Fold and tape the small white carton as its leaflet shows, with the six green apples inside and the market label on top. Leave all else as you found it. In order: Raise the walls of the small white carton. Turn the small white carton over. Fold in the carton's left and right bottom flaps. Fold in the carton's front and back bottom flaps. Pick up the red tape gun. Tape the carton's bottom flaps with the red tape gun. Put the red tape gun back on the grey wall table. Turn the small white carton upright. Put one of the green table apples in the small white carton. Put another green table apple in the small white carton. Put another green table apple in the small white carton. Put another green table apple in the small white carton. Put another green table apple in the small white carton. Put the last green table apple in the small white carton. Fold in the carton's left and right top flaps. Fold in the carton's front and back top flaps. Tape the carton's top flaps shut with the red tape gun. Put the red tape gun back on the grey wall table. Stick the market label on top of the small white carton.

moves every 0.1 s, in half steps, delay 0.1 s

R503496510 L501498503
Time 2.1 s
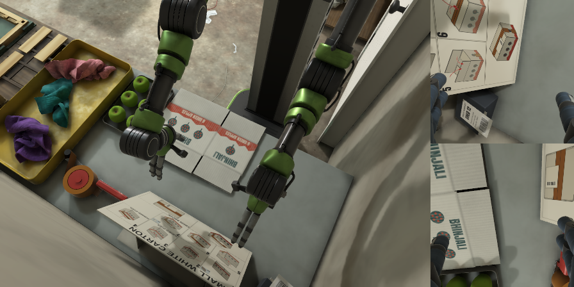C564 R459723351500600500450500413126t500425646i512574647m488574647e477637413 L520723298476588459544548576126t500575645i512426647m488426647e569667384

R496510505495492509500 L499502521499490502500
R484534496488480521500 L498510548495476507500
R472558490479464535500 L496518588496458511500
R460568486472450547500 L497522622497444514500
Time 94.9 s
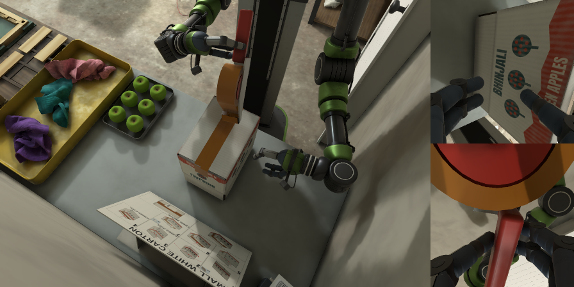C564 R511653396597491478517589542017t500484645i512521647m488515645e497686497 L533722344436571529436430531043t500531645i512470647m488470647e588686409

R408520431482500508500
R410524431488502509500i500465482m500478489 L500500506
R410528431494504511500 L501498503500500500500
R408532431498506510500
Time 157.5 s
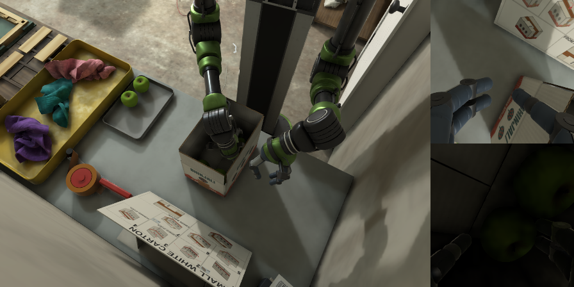C564 R518754372533587535490466593076t500454645i512547646m488547647e488692455 L532704327482595476402486515023t500521645i512480647m488480647e586691411

hold
R498472506503500499500i500498500
R496440505
R496398501503500497500
R495370502504500495500
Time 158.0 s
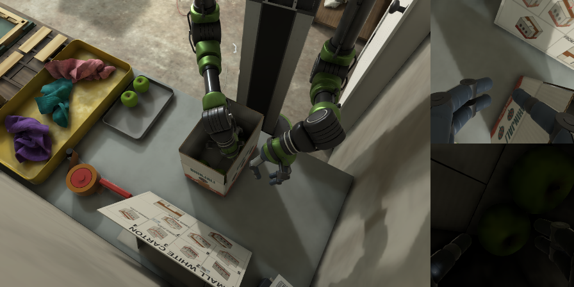C564 R518750373534587536490465593075t500454645i512546646m488546647e488692455 L532704327482595476402486515023t500521645i512480647m488480647e586691411

R495354502506500496500i500501500
R495348502506500496500
R496346501506500496500
R493350502506498496500
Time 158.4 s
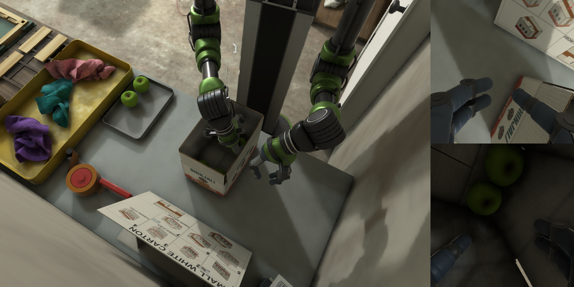C564 R517726373536585538489464592075t500454645i512546646m488546647e488691452 L532704327482595476402486515023t500521645i512480647m488480647e586691411

R490366503506498496500
R483390507502498494500t500498500i500501500m500501500
R455422520494494494500
R419448537483490494500
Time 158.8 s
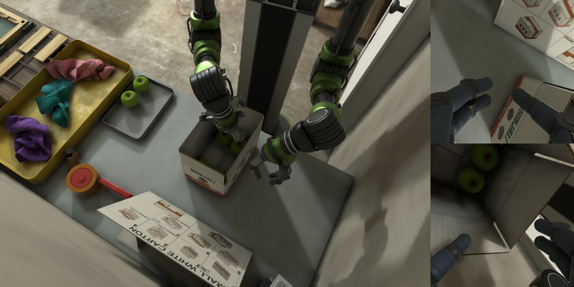C564 R515701373538583540488462592076t500453645i512546646m488546647e488690443 L532704327482595476402486515023t500521645i512480647m488480647e586691411

R386474552474488495500
R369494563469488497500
R362512570470488502500
R362524571471490509500
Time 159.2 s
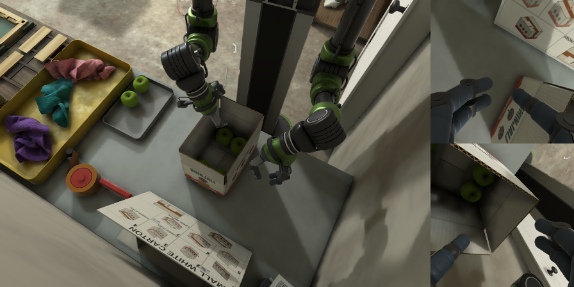C564 R501695379539586532482473594078t500452645i512547646m488547647e485691450 L532704327482595476402485515023t500521645i512480647m488480647e586691411

R363536568476492513500
R366546566482494515500
R368556565488494517500
R370562566491494518500
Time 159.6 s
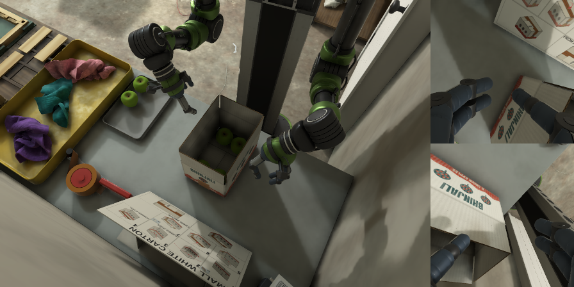C564 R473701392533593518477490597078t500452645i512547646m488547647e488692463 L532704327482595476402485515023t500521645i512480647m488480647e586691411

R372566567493494519500
R374570567496494518500
R378572569498494516500
R379574571498494516500
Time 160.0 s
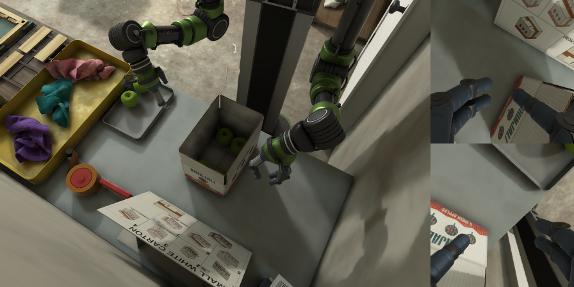C564 R450712404523596514475492596078t500452645i512547646m488547647e492692466 L532704327482595476402486515023t500521645i512480647m488480647e586691411

R380574574501492515500
R382574574501490515500
R381574576498490516500
R386574576496490516500
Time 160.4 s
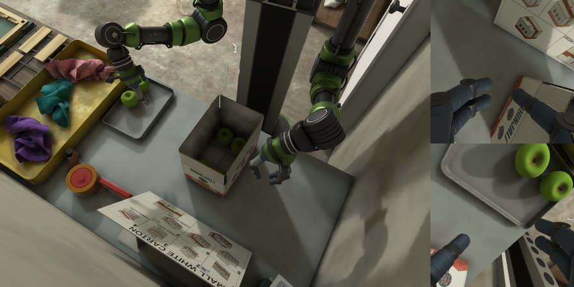C564 R428725417514598514471491595078t500452645i512547646m488547647e490692463 L532704327482595476402486515023t500521645i512480647m488480647e586691411

R407568564497490514500
R433558546498492512500
R463538525
R485518512
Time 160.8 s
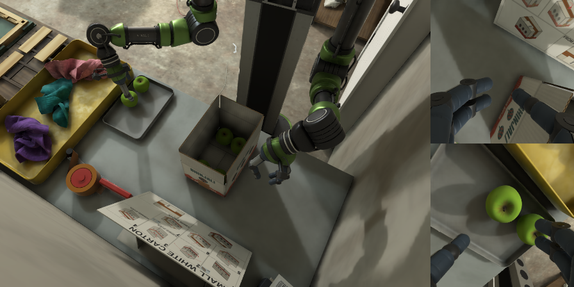C564 R411737428506599512466491594078t500452645i512547646m488547647e484692461 L532704327482595476402486515023t500521645i512480647m488480647e586691411

hold
hold
hold
R500520500
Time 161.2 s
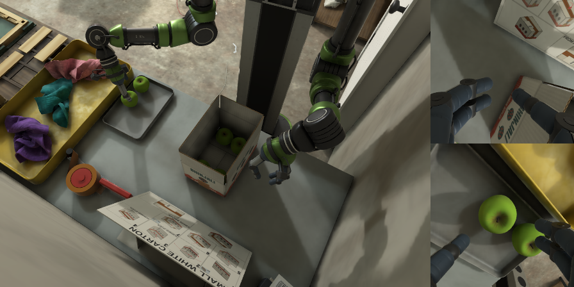C564 R409739429504599512466490594078t500452645i512547646m488547647e483692461 L532704327482595476402486515023t500521645i512480647m488480647e586691411

R499540497
R499556497
R500558500
R500556500
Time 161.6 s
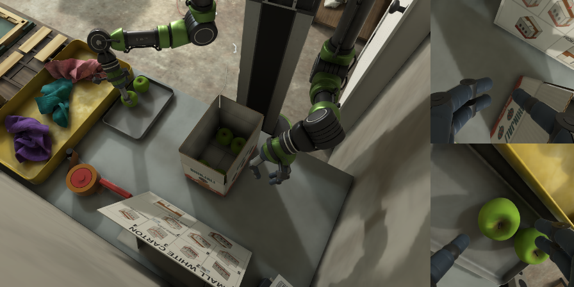C564 R408745429504599512466490594078t500452645i512547646m488547647e483692460 L532704327482595476402486515023t500521645i512480647m488480647e586691411

R502550501t500505500i500495500m500496500
R502534501t500506500m500495500
Rt500506500i500495500m500495500
Rt500506500i500495500m500495500
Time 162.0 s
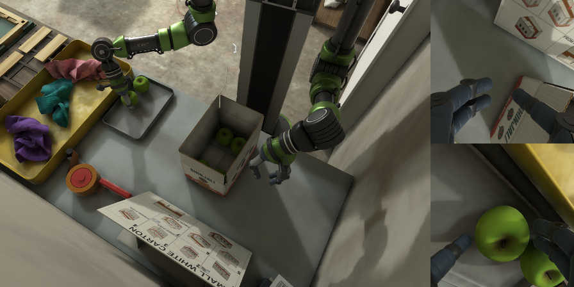C564 R408754429504599512466490594074t500454645i512545646m488545647e483692460 L532704327482595476402486515023t500521645i512480647m488480647e586691411

Rt500505500i500495500m500495500
Rt500505500i500495500m500495500
Rt500500501i500500501m500495500
Rm500495500
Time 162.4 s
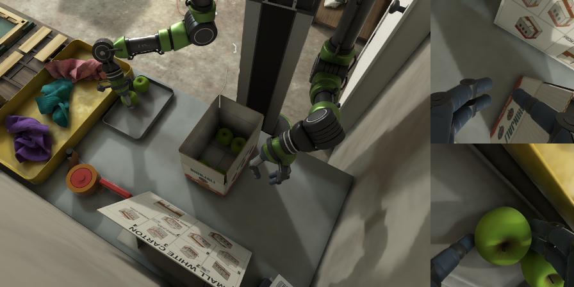C564 R408755429504599512466490594061t500461645i512540647m488539647e483692460 L532704327482595476402486515023t500521645i512480647m488480647e586691411

Rt500503500i500498500m500499500
Rt500509499i500494499m500497500
Rt500513498i500491499m500494499
Rt500512498i500491499m500492499
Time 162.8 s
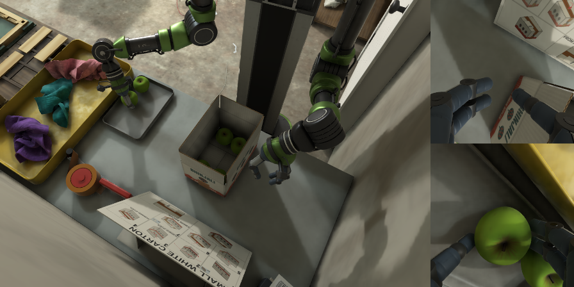C564 R408755429504599512466490594060t500461645i512540647m488538647e483692460 L532704327482595476402486515023t500521645i512480647m488480647e586691411

R501494503t500512498i500490499m500490499
R501472503
R502446501
R508426496500498500500
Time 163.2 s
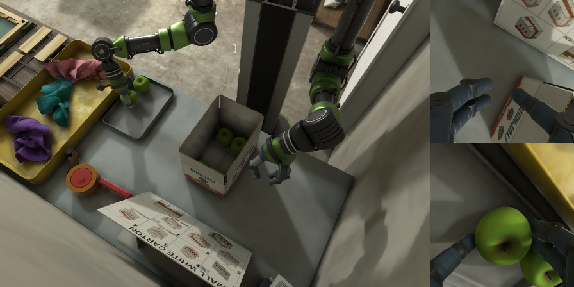C564 R408753429504599512466490594059t500462645i512539647m488537647e483692460 L532704327482595476402486515023t500521645i512480647m488480647e586691411

R517418489499496502500
R543416469497490503500
R570418447496482505500
R591420429493474508500
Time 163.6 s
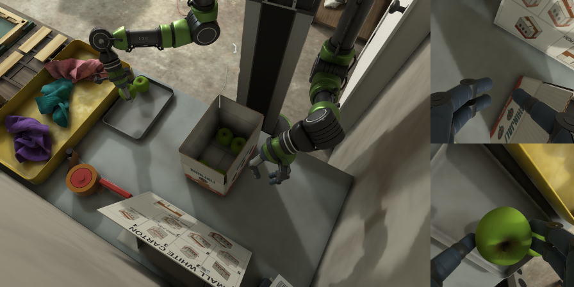C564 R411740427503599511464490593059t500462645i512539647m488537647e486692461 L532704327482595476402486515023t500521645i512480647m488480647e586691411

R601420421490470509500
R604420418488466510500
R604418418487462512500
R604418418485458514500
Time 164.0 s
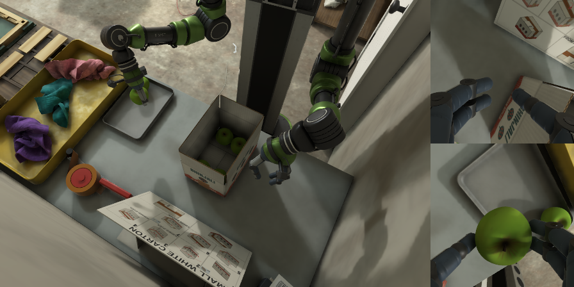C564 R427726413495600507449492586059t500462645i512539647m488537647e494691465 L532704327482595476402486515023t500521645i512480647m488480647e586691411

R605418421485456514500
R605418421482454515500
R609420422482452515500
R611424423482450515500
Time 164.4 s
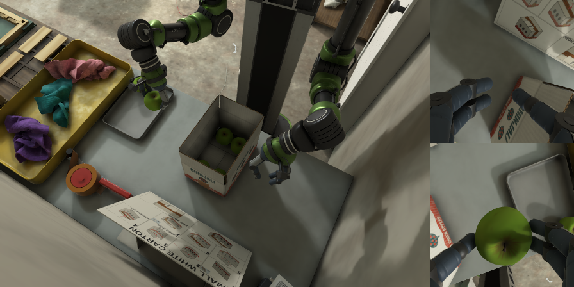C564 R448710396484599494426492567059t500462645i512539647m488537647e495691470 L532704327482595476402486515023t500521645i512480647m488480647e586691411

R614428424481448517500
R618434426481448517500
R623442425481448519500
R629452430482448519500
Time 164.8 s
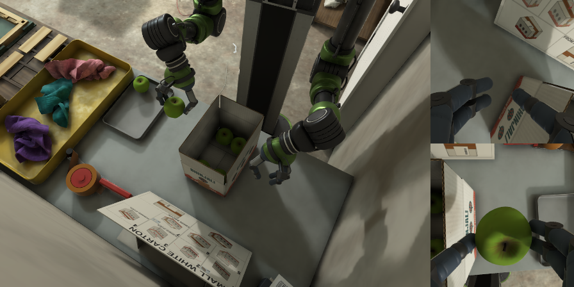C564 R468697382478595478410489542059t500462645i512539647m488537647e490691469 L532704327482595476402486515023t500521645i512480647m488480647e586691411

R634464434484450520500
R635482442489452519500
R630500453493458519500
R599524468501470515500
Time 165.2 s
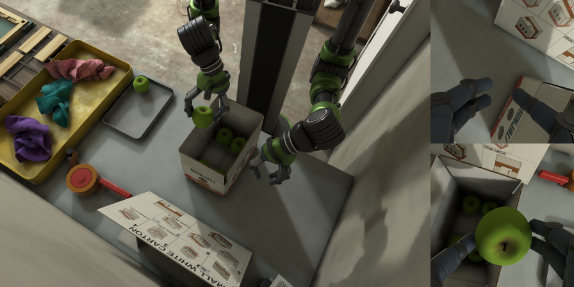C564 R491692370475590463403479515059t500462645i512539647m488537647e487692462 L532704327482595476402486515023t500521645i512480647m488480647e586691411

R564546483510482512500
R526574492523494508500
R505598498532500505500
R494614500537504503500
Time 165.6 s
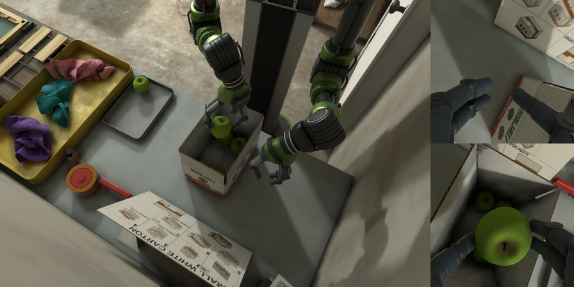C564 R501699367472590466404472504059t500462645i512539647m488537647e488692457 L532704327482595476402486515023t500521645i512480647m488480647e586691411

R491618501540506502500
R491620501542508502500
R491620501541508504500
R491618501539506503500
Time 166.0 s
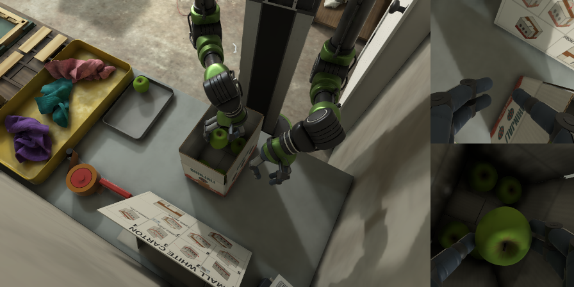C564 R500723367469595493405469499059t500462645i512539647m488537647e488691453 L532704327482595476402486515023t500521645i512480647m488480647e586691411

R491614501537506505500
R493596502533504503500
R493578502526504503500
R495562502521504501500
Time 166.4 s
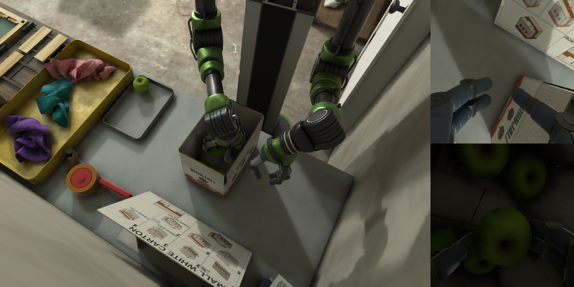C564 R498741367467593514406467496059t500462645i512539647m488537647e489690444 L532704327482595476402486515023t500521645i512480647m488480647e586691411

R495552502516504502500t500509499i500492499m500493499
R497534501510502502500t500503500i500497500m500498500
Rt500499500i500501500m500501500
Rt500498500i500502500m500502500
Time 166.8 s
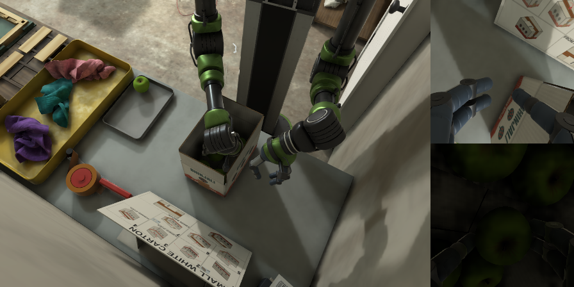C564 R497752367466591526406467494060t500462645i512540647m488538647e490689438 L532704327482595476402486515023t500521645i512480647m488480647e586691411

Rt500497500i500503500m500503500
Rt500496500i500504500m500504500
Rt500493500i500505500m500507500
hold
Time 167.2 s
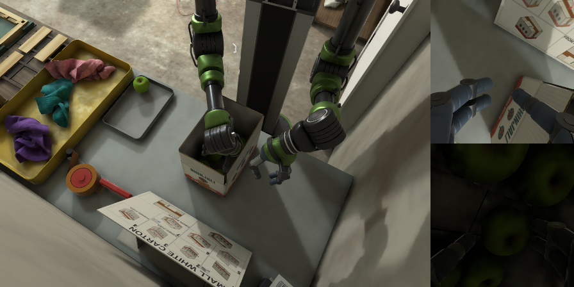C564 R497752367466591526406467494067t500458645i512543647m488541647e490689438 L532704327482595476402486515023t500521645i512480647m488480647e586691411

hold
hold
hold
hold
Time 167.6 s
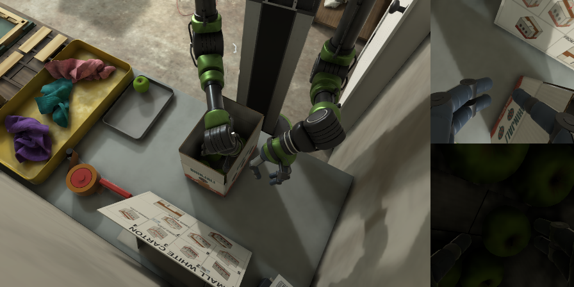C564 R497752367466591525406467494075t500453645i512546647m488546647e490689438 L532704327482595476402486515023t500521645i512480647m488480647e586691411

hold
hold
R499500504
hold
hold
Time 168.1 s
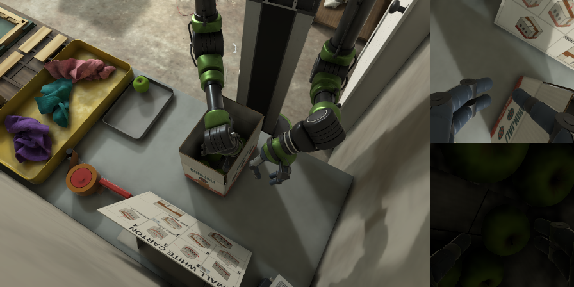C564 R497752367466591525406467494075t500453645i512546647m488546647e490689438 L532704327482595476402486515023t500521645i512480647m488480647e586691411

hold
R504470501492498499500
R506438502480496497500
R508398503467494497500
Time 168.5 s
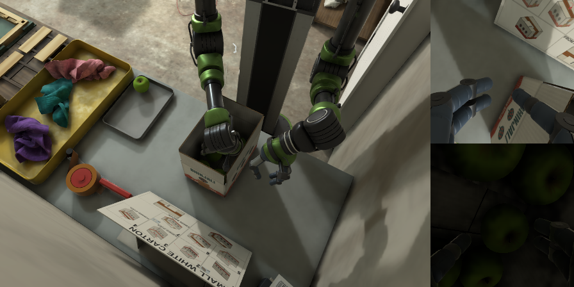C564 R497749367467591523406467494075t500453645i512546647m488546647e490689439 L532704327482595476402486515023t500521645i512480647m488480647e586691411

R509372505457494495500
R511354506453492496500
R511348506451492495500
R511348504451492495500
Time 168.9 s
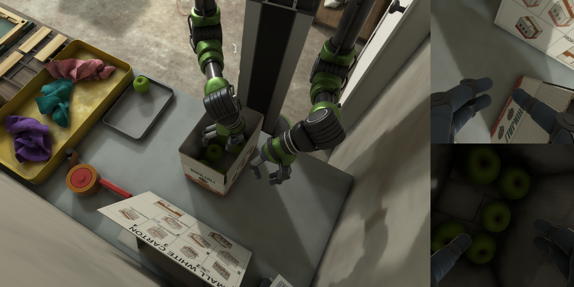C564 R499727367469595497405469499075t500453645i512546647m488546647e489691450 L532704327482595476402485515023t500521645i512480647m488480647e586691411

R509352503451492495500t500498500i500502500m500502500
R503374503457496495500
R490402509468506495500
R456436522483526489500
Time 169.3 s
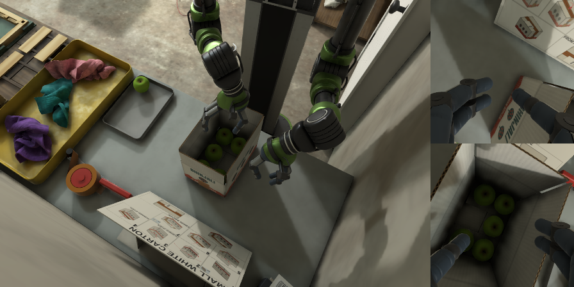C564 R501705367472592471404472503078t500452645i512547647m488547647e488692457 L532704327482595476402485515023t500521645i512480647m488480647e586691411

R419464537493548483500
R389488554504566476500
R374504565509576474500
R371516575512580472500
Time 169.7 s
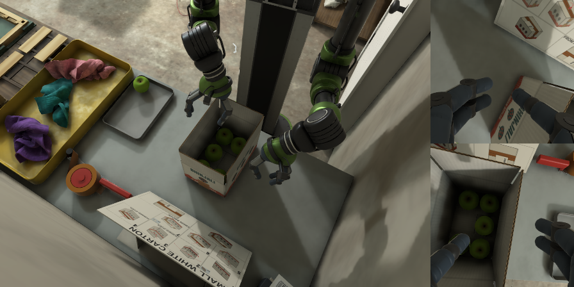C564 R489696372474592472406481528079t500451645i512547647m488547647e487692463 L532704327482595476402485515023t500521645i512480647m488480647e586691411

R373526582514582473500
R379536588514582473500
R384544592513582475500
R389552596511584476500
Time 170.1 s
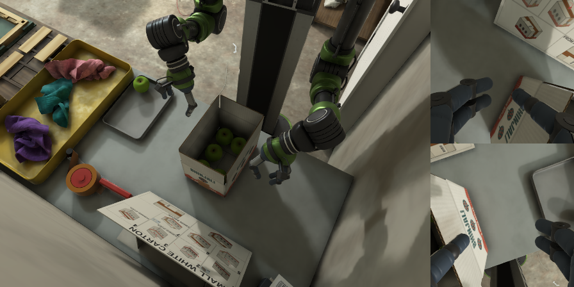C564 R464701389483598493432494573079t500451645i512548647m488547647e491691471 L532704327482595476402485515023t500521645i512480647m488480647e586691411

R394558600510584478500
R399562604507586479500
R405566606506586483500
R408570609503586486500
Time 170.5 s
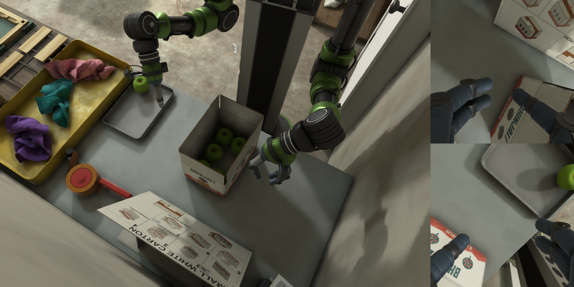C564 R445712406498600503477497597079t500451645i512548647m488547647e501690474 L532704327482595476402486515023t500521645i512480647m488480647e586691411

R413572611503588492500
R418572615501588496500
R424572617502588501500
R430570619500588506500
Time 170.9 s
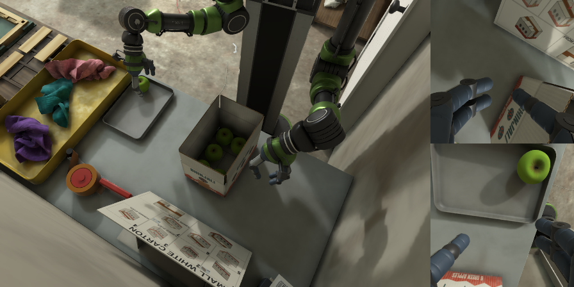C564 R430724426506600502531496595079t500451645i512548647m488547647e510688471 L532704327482595476402486515023t500521645i512480647m488480647e586691410

R435570617500584511500
R450566597502568511500
R466558571503550510500
R481538540502528507500
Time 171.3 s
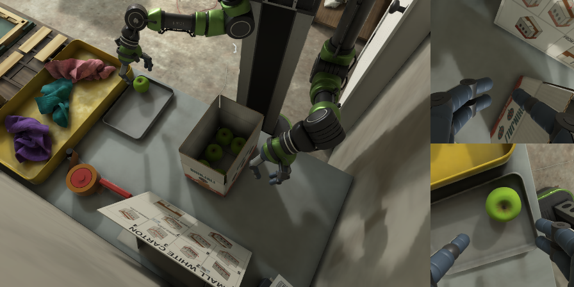C564 R420735443503600499568499573079t500451645i512548647m488547647e516687464 L532704327482595476402486515023t500521645i512480647m488480647e586691410

hold
R497506508
hold
R501500503
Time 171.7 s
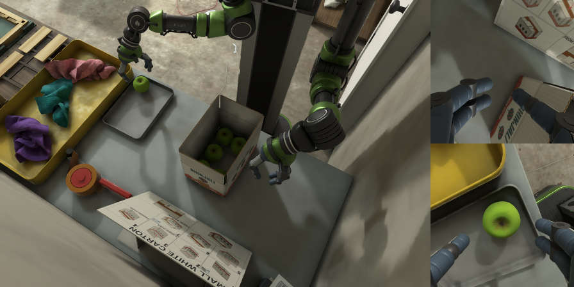C564 R418739448500600500577500564079t500451645i512548647m488547647e517687462 L532704327482595476402486515023t500521645i512480647m488480647e586691410

R502502501
R502520501
R502540501
R502554501
R502558501
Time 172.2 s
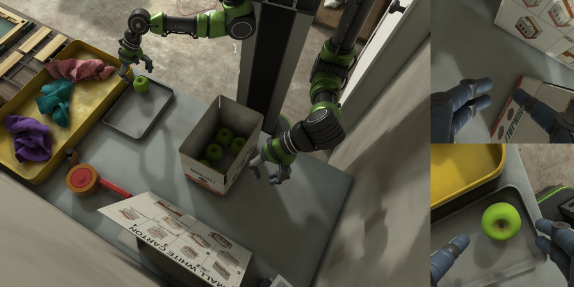C564 R418743448500600500577500564079t500451645i512548647m488547647e518687462 L532704327482595476402486515023t500521645i512480647m488480647e586691410

R502556501
R502552501t500504500i500497500m500496500
R500534500t500505500i500496500
Rt500505500i500496500m500495500
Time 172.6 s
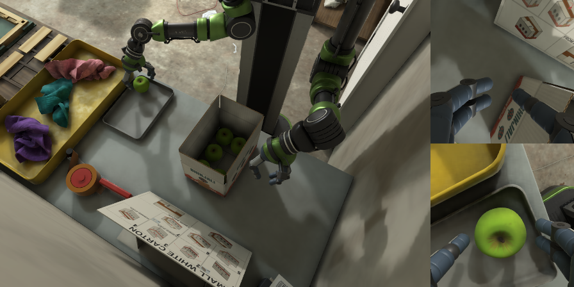C564 R418753448500600500577500564078t500452645i512547647m488547647e517687463 L532704327482595476402486515023t500521645i512480647m488480647e586691410

Rt500505500i500496500m500495500
R501500503t500505500i500496500m500495500
Rt500505500i500495500m500495500
Rt500501500i500495500m500495500
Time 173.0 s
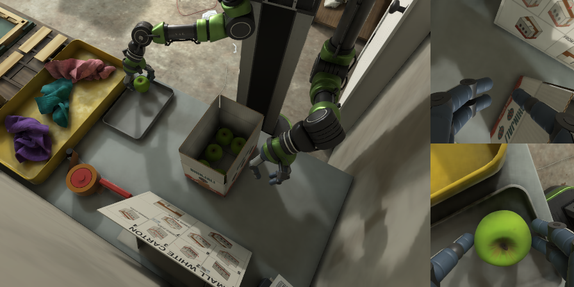C564 R418755448500600500577500564068t500457645i512543647m488542647e517687463 L532704327482595476402486515023t500521645i512480647m488480647e586691410

Rt500499500i500495500m500500499
Ri500495500
Ri500495500m500501500
Rt500504500i500498499m500497500
Rt500509499i500496499m500494500
Rt500513498i500493498m500491499
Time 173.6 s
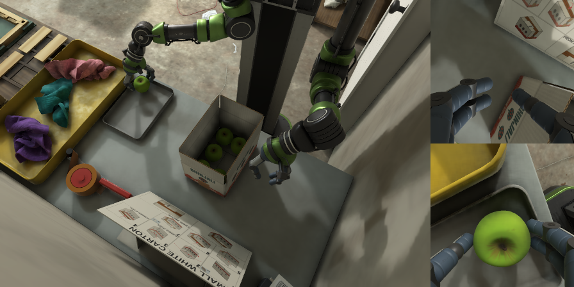C564 R418755448500600500577500564063t500458645i512537647m488540646e517687463 L532704327482595476402486515023t500521645i512480647m488480647e586691410

Ri500492499
R501494503t500512499i500490499m500490499
R501470503t500511499
R502442501
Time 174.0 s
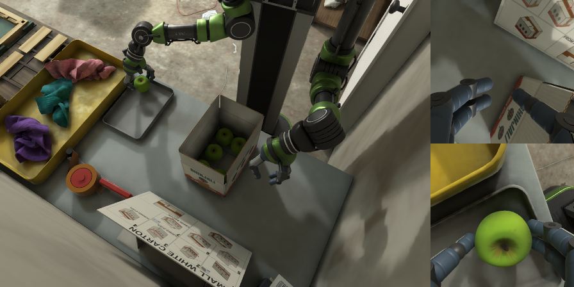C564 R418755448500600500577500564060t500461645i512537647m488539646e517687463 L532704327482595476402486515023t500521645i512480647m488480647e586691410

R506424494499498497500
R515416482498496493500
R537416456495488483500
R560416428493480472500
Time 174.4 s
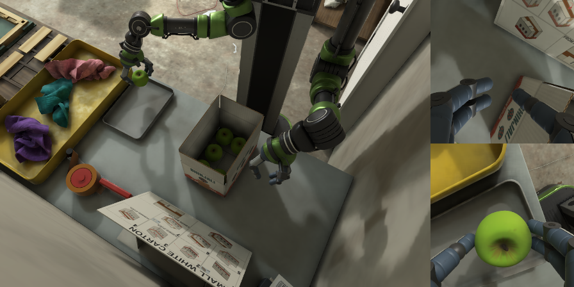C564 R420742446502600499576499565060t500460645i512537647m488539646e518687463 L532704327482595476402486515023t500521645i512480647m488480647e586691410

R576418408491474465500
R585416399492470463500
R588414398495468466500
R590414396499466468500
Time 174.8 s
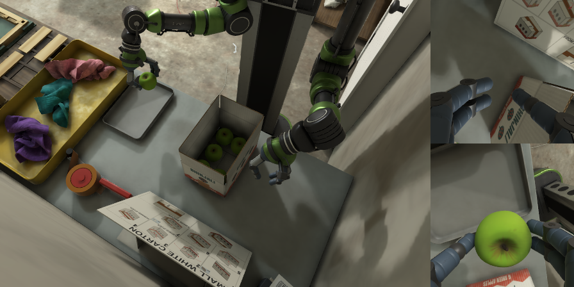C564 R433727429522598497563488577060t500460645i512537647m488539646e514688468 L532704327482595476402486515023t500521645i512480647m488480647e586691410

R590414396499466472500
R591414395501466475500
R594416393501466479500
R596420392502466484500
